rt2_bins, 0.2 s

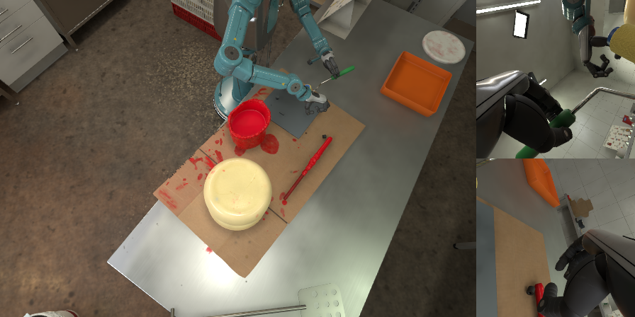R 493 -467 122, 33 -24 -91, 87 44 20, 13, tips 17 27 106, 17 67 108, 6 43 74. L 523 -235 135, 70 -66 -26, 15 50 -85, 16, tips 15 -29 124, 20 -60 125, 5 -60 125. Base. Camera 337 -1195 1160, -9 35 -93, 94 35 4

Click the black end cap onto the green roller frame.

0 153 116 109 105 132 146 220 128 128 128 128 128 128 128 128 128 128 128 128 128 128 128 252 128 128 128 128 128 128 128 128 128 128 128 128
